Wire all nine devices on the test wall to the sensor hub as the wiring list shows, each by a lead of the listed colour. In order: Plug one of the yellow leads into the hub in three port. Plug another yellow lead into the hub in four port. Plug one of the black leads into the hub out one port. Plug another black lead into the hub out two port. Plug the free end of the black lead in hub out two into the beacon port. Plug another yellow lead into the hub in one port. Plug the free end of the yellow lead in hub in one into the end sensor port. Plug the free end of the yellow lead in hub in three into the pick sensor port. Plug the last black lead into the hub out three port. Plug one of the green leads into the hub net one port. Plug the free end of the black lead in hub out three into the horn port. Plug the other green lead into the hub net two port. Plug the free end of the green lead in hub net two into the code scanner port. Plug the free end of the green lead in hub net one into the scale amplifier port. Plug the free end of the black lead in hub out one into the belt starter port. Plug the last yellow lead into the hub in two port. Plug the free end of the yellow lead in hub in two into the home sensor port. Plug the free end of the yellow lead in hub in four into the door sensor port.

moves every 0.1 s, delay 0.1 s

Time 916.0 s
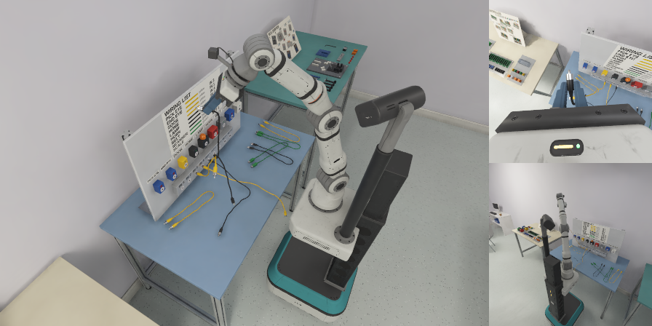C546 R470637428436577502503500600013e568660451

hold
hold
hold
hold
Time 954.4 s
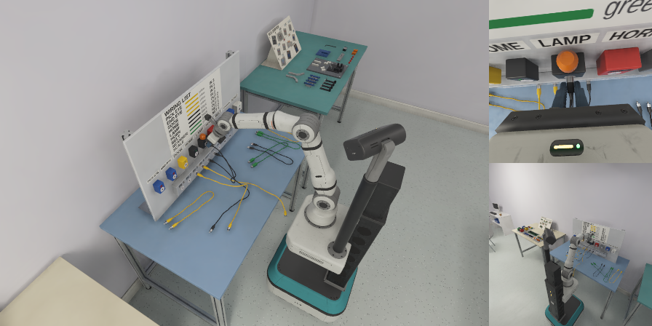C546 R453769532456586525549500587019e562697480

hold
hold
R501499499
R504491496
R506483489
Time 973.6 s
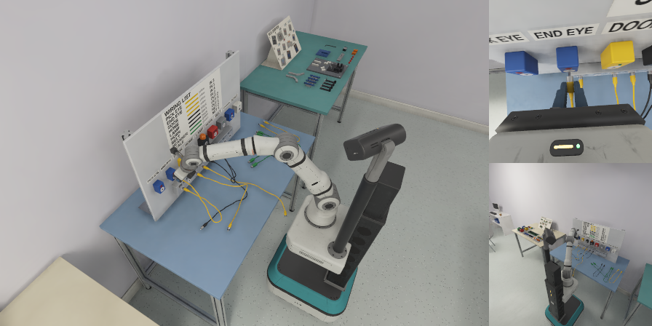C546 R423769473459588523548500588013e540707462

R494500503
R494499503
R493500503
R492500504
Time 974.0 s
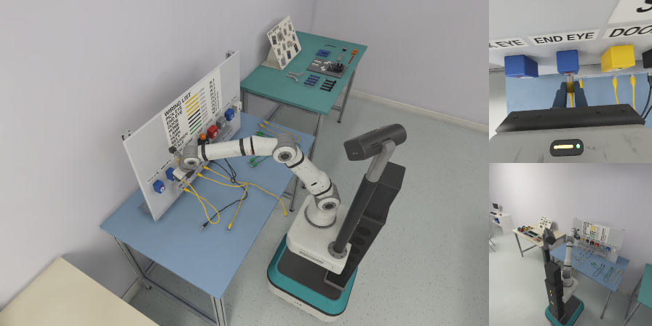C546 R422769474460589522548500587013e539709462

R491500505
R491500505
R499500500500500500500
R499500500501500501500
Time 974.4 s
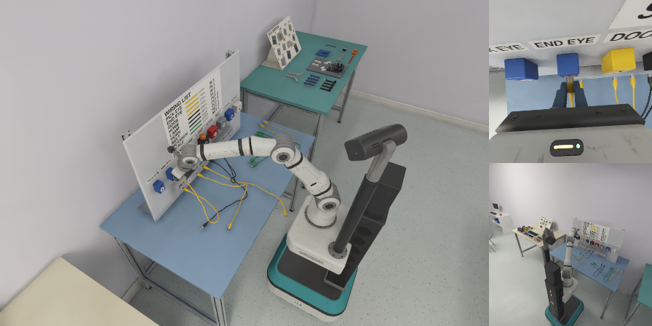C546 R421769474460589522549500587013e537710462

hold
hold
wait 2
R500500500500500501500
R501500499
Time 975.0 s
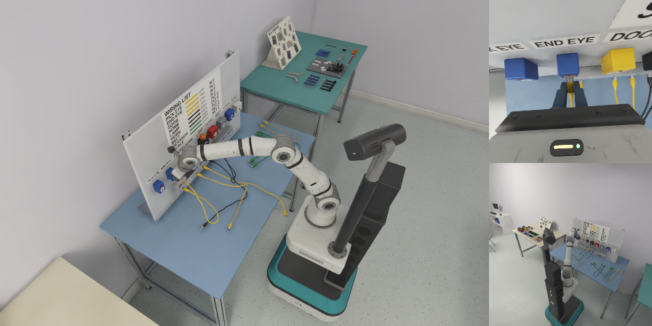C546 R421769474460589523549500587013e537709462

R502500499
hold
hold
R501499500500500500500
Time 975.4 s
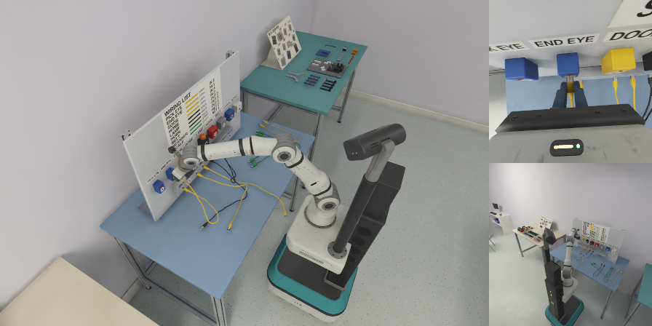C546 R421769474458588523549500587013e538709462

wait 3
R501499500500500500515
R501499500500500500514
hold
hold
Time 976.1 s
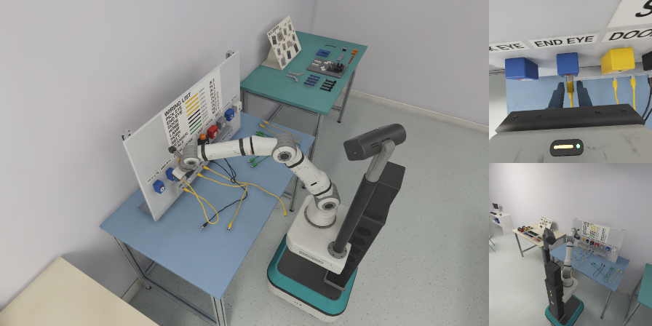C546 R421769474458588523548500587027e538709462

hold
R505493497
R511485493500500499500
R525483485500495499500
R538491478500488500500
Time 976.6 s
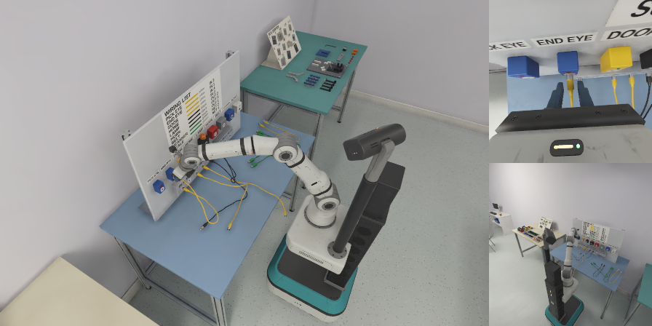C546 R423766473459588523548500587027e540707462

R546504474500479500500
R547515472500471500500
R543523473499467499500
R539523475499466499500
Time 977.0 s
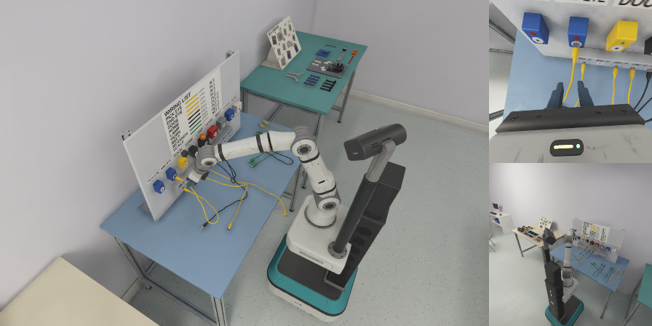C546 R441768462453588509518500598027e562696462

R535520478500467499500
R532519479500468500500
R532518480500468500500
R532518481500468499500
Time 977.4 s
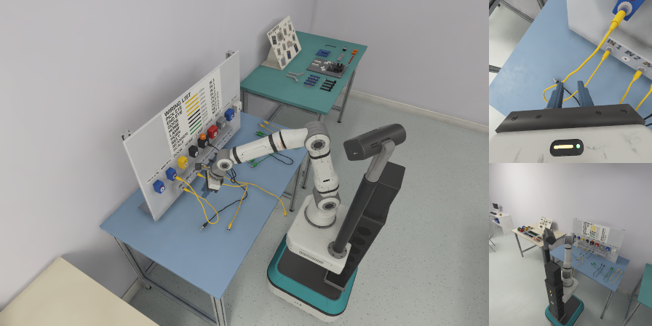C546 R454775454454588491479500598027e569693463

R534519480500467499500
R535521479500466499500
R536526479500465500500
R536532480500465500500
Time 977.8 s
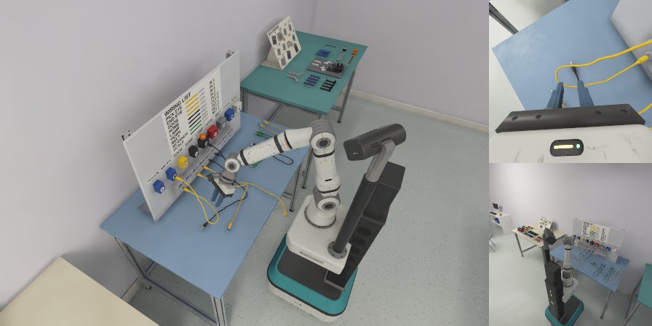C546 R469784445465589470434500575027e574692464

R531541483500467500500
R524546487500470500500
R514543492500478499500
R507533497500488499500
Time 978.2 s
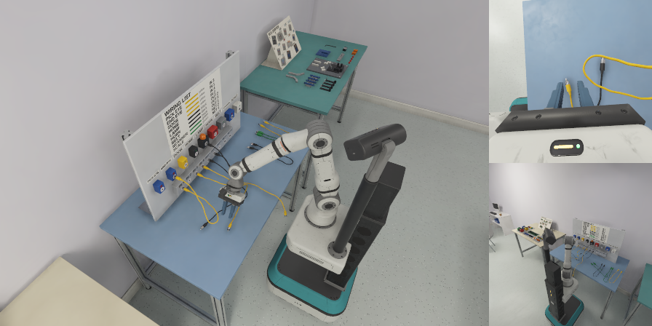C546 R480798439479589459410499544027e569693464

R503519499500495500500
R501508500
hold
hold
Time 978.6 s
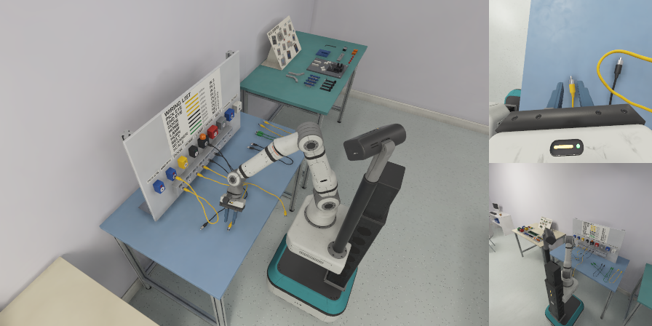C546 R481807438484589456406500534027e562696464

R499509502500499500500
R499519503499497500500
R499523503
R500519502
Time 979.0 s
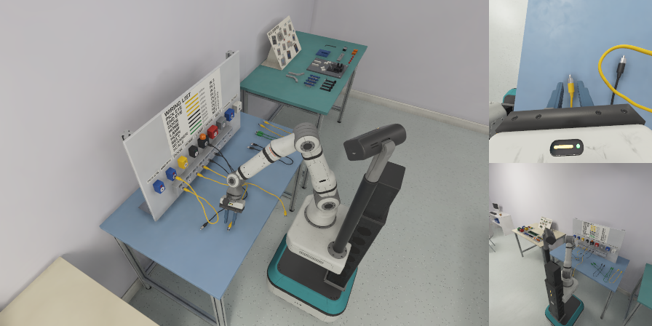C546 R481812439486588455405500531027e560697464

R501514500500499501500
R500511500
R500506500
R500502500
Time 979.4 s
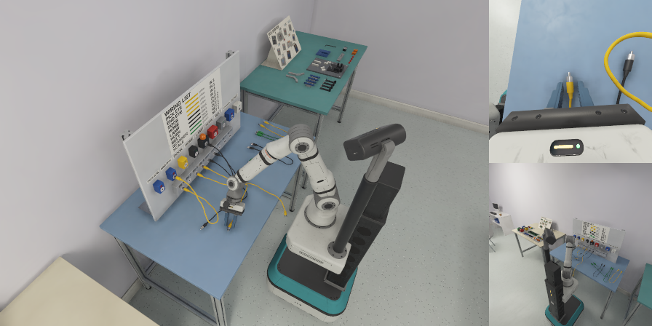C546 R481818439485588455405500530027e555699464

hold
hold
R500500500500500500473
hold
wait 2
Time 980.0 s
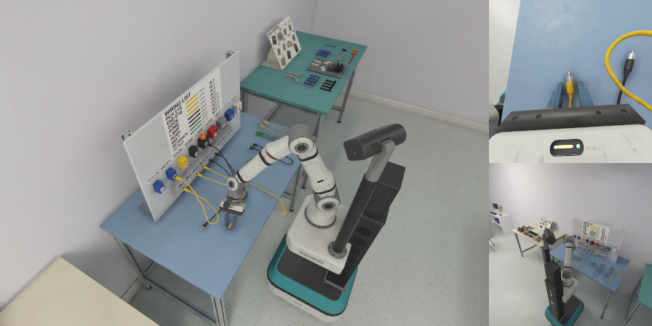C546 R481818439485588455405500530018e554699464

hold
hold
R500495500
R500485500
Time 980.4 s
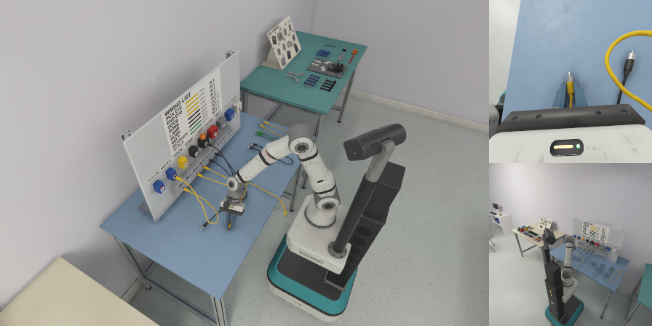C546 R481818439485588455405500530013e555699464

R497470500500505500500
R492456500500514499500
R486450501500523499500
R481450503500528500500
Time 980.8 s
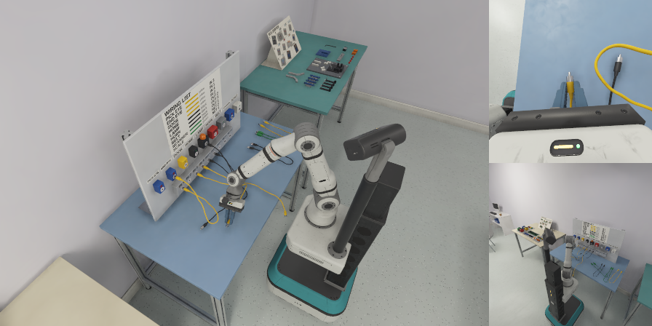C546 R479805439481588457409500542013e565695464

R476456504500531500500
R471462504500531500500
R469470503500530500500
R469476504500529500500
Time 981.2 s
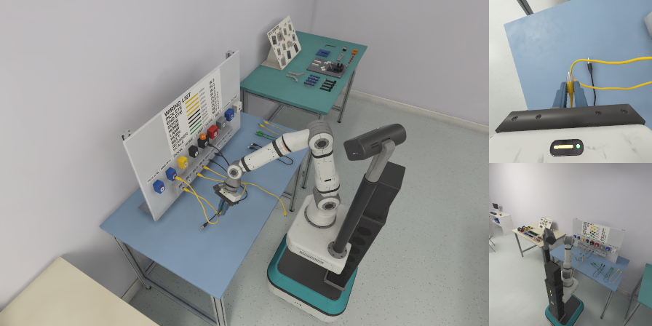C546 R469788441465588469434500575013e572693463

R469480504500528500500
R469483505500528500500
R468485504500527500500
R468486505500528500500
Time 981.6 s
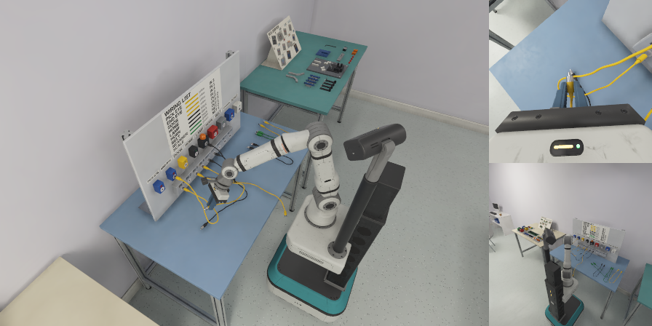C546 R458781442457588482462500593013e569693461

R465486505500529500500
R462485506500530500500
R458484506500532500500
R453483508500534501500
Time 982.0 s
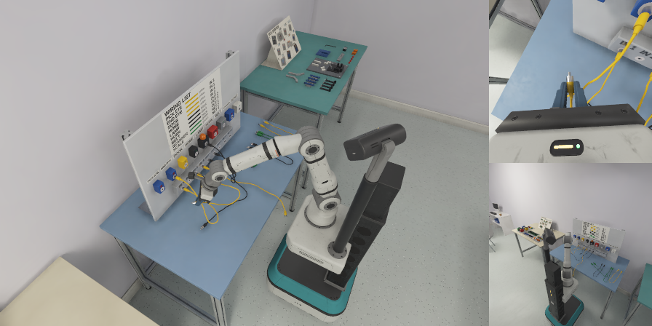C546 R442774444454589503506500600013e556699457

R450484511500532501500
R449487514500527501500
R455493515500518500500
R466497513500509500500
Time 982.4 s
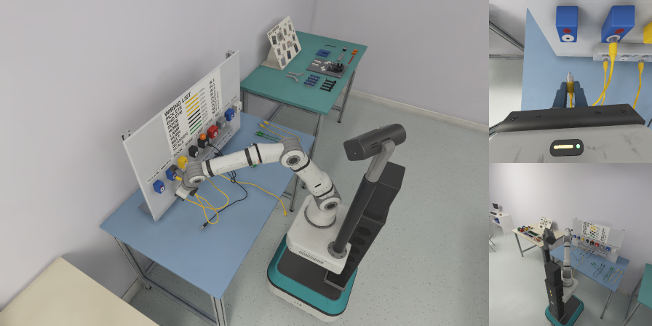C546 R425769448458589519542500591013e541707453

R479499509
R491499505
R497500502
hold
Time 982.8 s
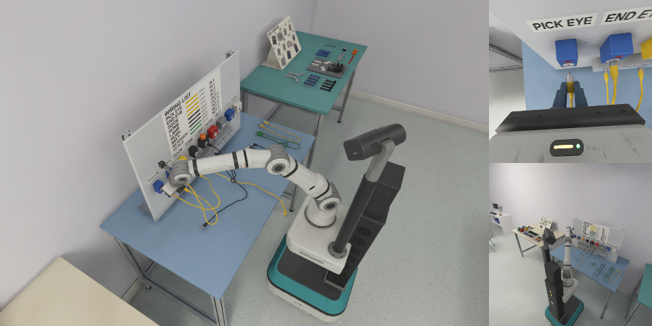C546 R415769452460589523549500587013e531716453

R500499500
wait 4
R498500501
R496500502
R495500503
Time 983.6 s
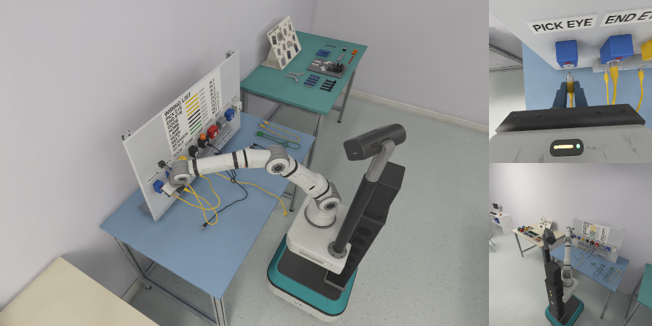C546 R415769452460589523549500587013e531716453

R495499503500499501500
R495499502
R495500502
R495500502
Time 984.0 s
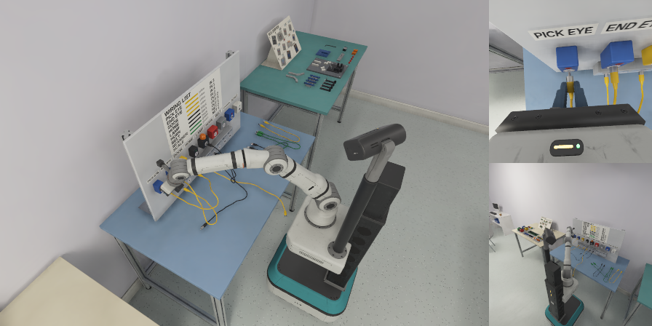C546 R412768454459588522548501588013e529718453

R494500503
R494500503
R493500504
R492500504
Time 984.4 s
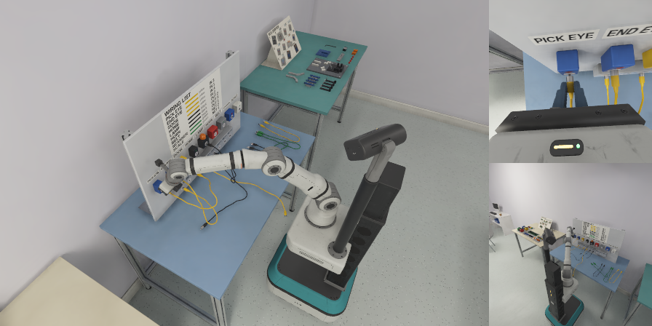C546 R411769454459589522549500587013e527719454

R491500505
R491500505
R499500500500500500500
R499500500501500501500
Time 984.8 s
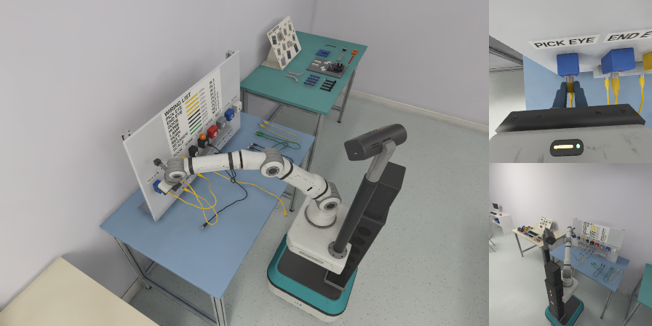C546 R410769455460589522549500587013e525721454

hold
hold
hold
hold
R500500500
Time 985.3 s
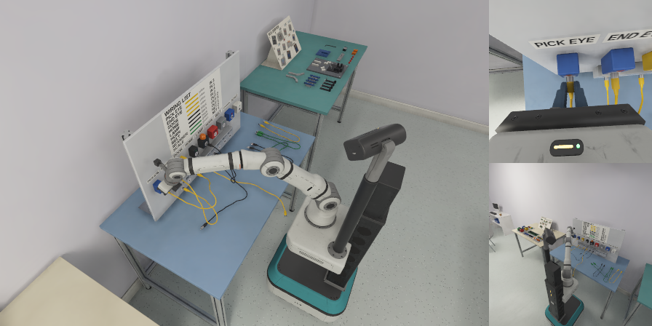C546 R410769455460589523549500587013e526720454

R501500499
hold
hold
R502500499500500500515
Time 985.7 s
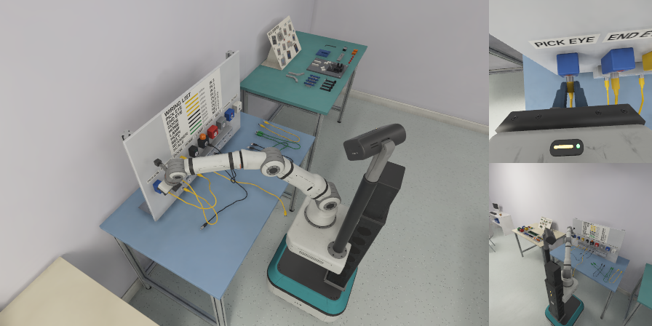C546 R410769455459588523549500587013e526720454

R502500499500500500514
R501499499
hold
R501498500
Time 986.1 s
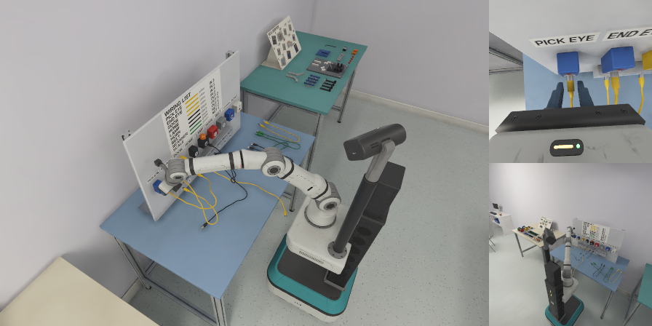C546 R410768455459588523549500587027e527719453

R507490500
R514480502
R525475513
R535477528500499500500
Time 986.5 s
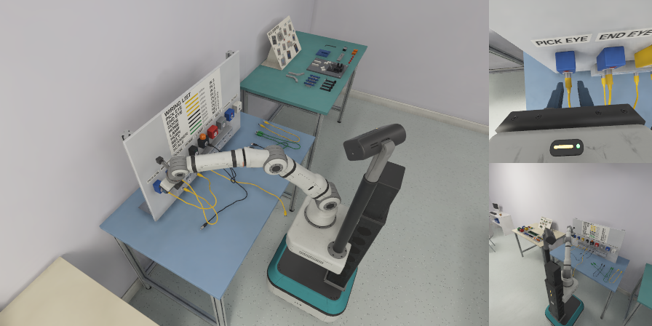C546 R414764455459588523549500587027e529717454

R541486542
R542495549500499500500
R540502552500499500500
R540503553500498500500
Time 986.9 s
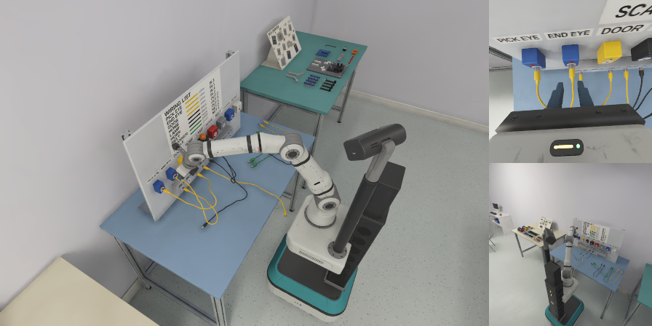C546 R431759474458588522547500588027e549702463

R540502553
R540502552500498499500
R539503552
R540504552500498499500
